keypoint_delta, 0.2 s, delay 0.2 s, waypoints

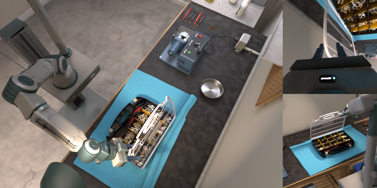R -20 847 87, 76 64 3, -30 32 90, 42. Camera 1124, 1 91 41, 100 -1 0

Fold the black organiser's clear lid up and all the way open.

R498502494503498497501499506
